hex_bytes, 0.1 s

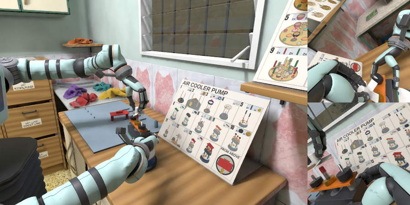R -45 333 618, -39 26 88, 91 0 41, 39, tips 13 15 104, 19 67 106, 4 68 106. L -62 237 655, 1 100 -3, -90 2 43, 8, tips 13 -31 104, 18 -52 105, 3 -51 105. Base. Camera 464, 0 32 95, 100 1 0

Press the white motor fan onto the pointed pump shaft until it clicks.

800800800800800800B1F8008008008008008008008008007F97FD80E80B80A7FFFFF800800800800800800800800800800800800
